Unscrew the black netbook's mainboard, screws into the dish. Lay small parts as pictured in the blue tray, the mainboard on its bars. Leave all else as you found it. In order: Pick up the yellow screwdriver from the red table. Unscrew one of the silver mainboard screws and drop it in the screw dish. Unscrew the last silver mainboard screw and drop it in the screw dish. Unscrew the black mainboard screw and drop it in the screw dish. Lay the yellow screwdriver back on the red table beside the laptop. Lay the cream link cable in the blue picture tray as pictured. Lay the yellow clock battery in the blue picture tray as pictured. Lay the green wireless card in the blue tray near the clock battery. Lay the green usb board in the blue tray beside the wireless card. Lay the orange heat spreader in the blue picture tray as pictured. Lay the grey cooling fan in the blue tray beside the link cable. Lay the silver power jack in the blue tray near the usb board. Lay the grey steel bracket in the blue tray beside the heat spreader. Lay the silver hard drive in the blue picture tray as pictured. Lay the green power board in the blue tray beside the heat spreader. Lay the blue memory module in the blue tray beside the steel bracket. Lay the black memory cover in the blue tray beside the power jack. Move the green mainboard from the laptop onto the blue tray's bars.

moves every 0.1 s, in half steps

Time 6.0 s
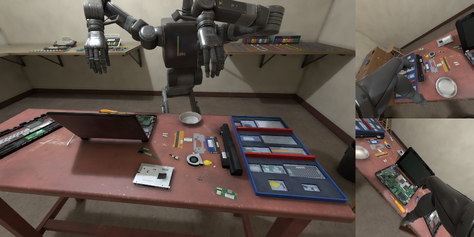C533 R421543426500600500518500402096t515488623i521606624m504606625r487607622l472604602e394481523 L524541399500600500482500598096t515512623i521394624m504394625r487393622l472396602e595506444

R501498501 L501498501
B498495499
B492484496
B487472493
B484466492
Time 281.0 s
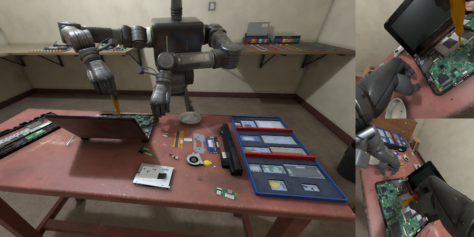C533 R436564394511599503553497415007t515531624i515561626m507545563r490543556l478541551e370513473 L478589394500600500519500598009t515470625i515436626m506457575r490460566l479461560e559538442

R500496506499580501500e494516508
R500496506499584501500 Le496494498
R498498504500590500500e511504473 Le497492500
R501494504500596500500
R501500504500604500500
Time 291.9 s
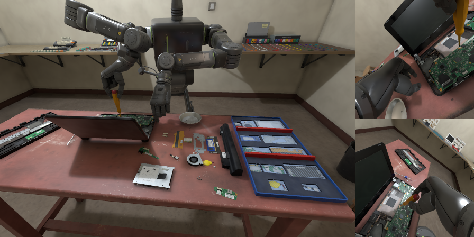C533 R437563395495599489401496510007t515531624i515561626m507545563r490543556l478541551e403496440 L478589393500600500519500598009t515470625i515436626m506457575r490460566l479461560e559538442

hold
hold
hold
hold
R503496503
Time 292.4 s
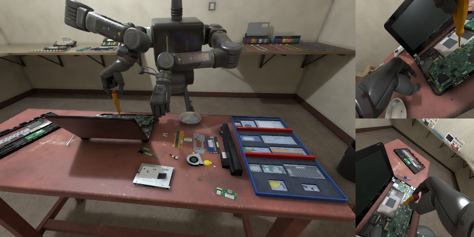C533 R437563395495599490401496511007t515531624i515561626m507545563r490543556l478541551e403496440 L478589394500600500519500598009t515470625i515436626m506457575r490460566l479461560e559538442

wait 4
R500498503
R500502503
R500504503
R500504503
hold
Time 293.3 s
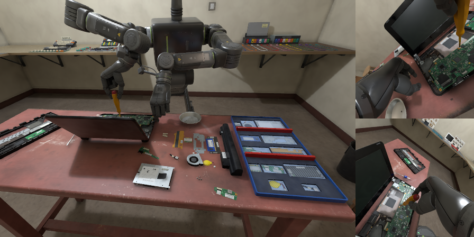C533 R436564395495599490401496511007t515531624i515561626m507545563r490543556l478541551e403497440 L478589394500600500519500598009t515470625i515436626m506457575r490460566l479461560e559538442

hold
hold
hold
hold
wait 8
R501500501500494500500
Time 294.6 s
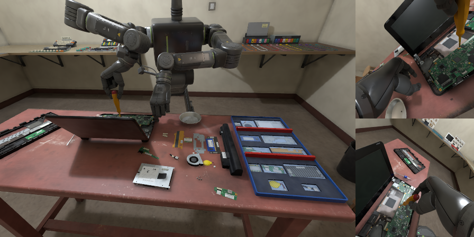C533 R436564395495599490401496511007t515531624i515561626m507545563r490543556l478541551e402497440 L478589394500600500519500598009t515470625i515436626m506457575r490460566l479461560e559538442

R500500500500456500500
R497500500500414500500e445498541
R496500501500390500500
R497500500500384500500
R500500497500384500500
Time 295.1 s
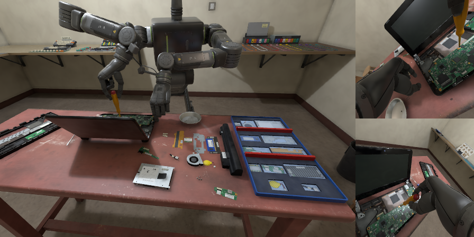C533 R436564395503599489416497445007t515531624i515561626m507545563r490543556l478541551e388498450 L478589394500600500519500598009t515470625i515436626m506457575r490460566l479461560e559537442

R502500496500386500500
R502500496499390499500
R501500499499392499500
R501500499499400499500
R503500497499410499500
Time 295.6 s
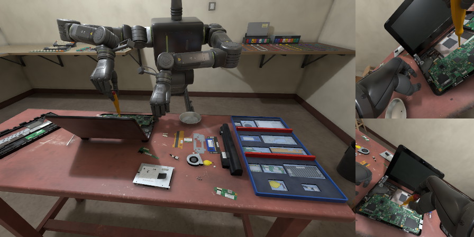C533 R436564394511599497496497400007t515531624i515561626m507545563r490543556l478541551e371511470 L478589394500600500519500598009t515470625i515436626m506457575r490460566l479461560e559537442

R504500499499414499500
R504500499499416499500
R503500500499418499500
R504500499499418499500e508512479 Le496500498
R506500500499414499500e515518464 Le496500498
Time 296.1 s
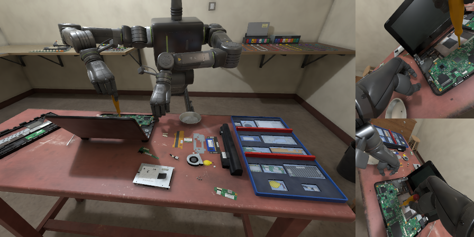C533 R437564393510599504563497423007t515531624i515561626m507545563r490543556l478541551e370515472 L478589394500600500519500598009t515470625i515436626m506457575r490460566l479461560e559537442

R506500500500410500500e524520450
R507500502500402500500
R508500503501394499500
R510500505501388499500
R508500506501384499500e575498408
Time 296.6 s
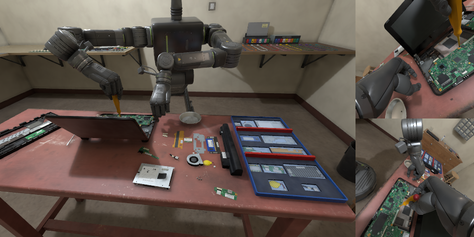C533 R438564393503599511600497498007t515531624i515561626m507545563r490543556l478541551e380518455 L478589394500600500519500598009t515470625i515436626m506457575r490460566l479461560e559537442

R507500507500382500500e584494411
R507500507500384500500e589490417
R505500509500384500500e587490429
R503500509501386501500e583490442
R503500509501392501500e574466459
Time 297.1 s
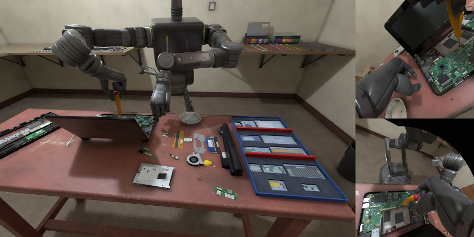C533 R438564394494599508555497583007t515531624i515561626m507545563r490543556l478541551e400515437 L478589394500600500519500598009t515470625i515436626m506457575r490460566l479461560e559537442

R503500509501398501500e567444470
R500498506501416501500e553444483
R500498506501450501500
hold
hold
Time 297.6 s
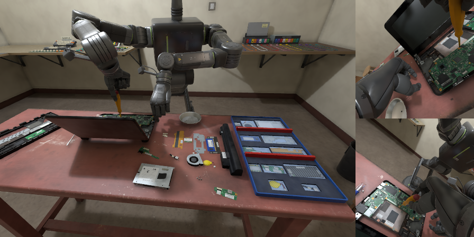C533 R438564395489599504500496600007t515531624i515561626m507545563r490543556l478541551e409505433 L478589394500600500519500598009t515470625i515436626m506457575r490460566l479461560e559537442

hold
hold
hold
hold
hold
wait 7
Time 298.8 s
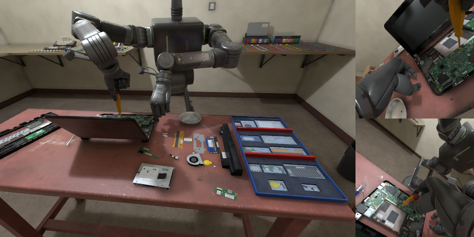C533 R438564395489599504500496600007t515531624i515561626m507545563r490543556l478541551e409505433 L478589394500600500519500598009t515470625i515436626m506457575r490460566l479461560e559537442

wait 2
R501496501e506492500
R501492501500506500500e506490500
R503492500500544500500e491498505
R501492499500586500500e468510513
R499496496500610500500e448514524
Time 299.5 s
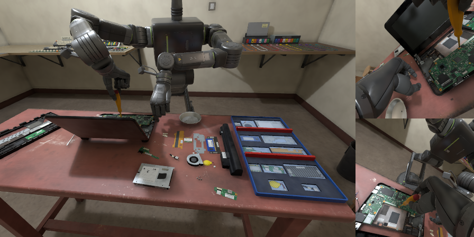C533 R438564395491599507529496596007t515531624i515561626m507545563r490543556l478541551e407505434 L478589394500600500519500598009t515470625i515436626m506457575r490460566l479461560e559537442

R499496496500614500500
R500496497500614500500
R500496500500614500500e407528568
R499496499500614500500
R496496498497616500500
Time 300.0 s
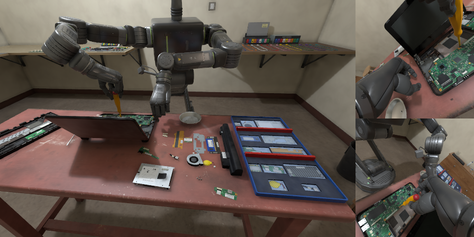C533 R438564394500599512596497527007t515531624i515561626m507545563r490543556l478541551e387510448 L478589394500600500519500598009t515470625i515436626m506457575r490460566l479461560e559537442

R497496500497614500500
R497496503497612500500e435508591 Le497502500
R497496503499602499500
R499496501499592499500
R498498504500586500500
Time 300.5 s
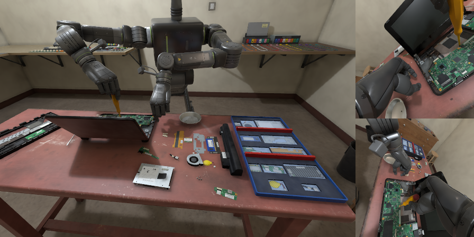C533 R437564393509599507579497439007t515531624i515561626m507545563r490543556l478541551e372512469 L478589394500600500519500598009t515470625i515436626m506457575r490460566l479461560e559538442

R500496506500582500500
R500496506500580500500
R498496504500580500500e493514507
R498498504500584500500
R497498503500590500500e509504475
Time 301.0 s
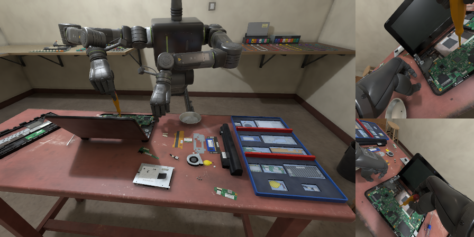C533 R436564394512599499520497402007t515531624i515561626m507545563r490543556l478541551e369515474 L478589394500600500519500598009t515470625i515436626m506457575r490460566l479461560e559538442

R500494503499596501500
R501498504500602503500
R501494504499608501500
R501496507500612500500
R501498507501616501500
